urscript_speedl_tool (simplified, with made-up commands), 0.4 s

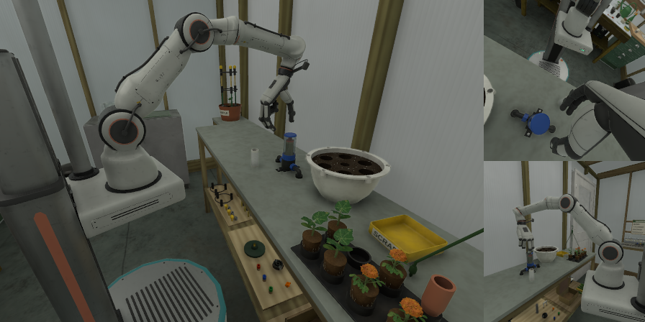R 170 244 961, 32 94 8, -92 33 -20, 68, tips 22 21 177, 33 111 178, 9 111 178, -14 57 94, -30 55 85. Base. Camera 455, -1 41 91, 100 2 0

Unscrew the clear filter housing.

speedl(in_tool([0.080, -0.019, 0.115, -0.01, 0.10, 0.27]), a=5)
rq_move(123)
set_thumb([0.000, -0.003, 0.000])
set_index([0.000, 0.000, 0.000])
set_middle([0.000, 0.002, 0.000])
set_ring([0.000, 0.000, 0.000])
set_little([0.000, 0.000, 0.000])
set_base([0.000, 0.000, 0.000])
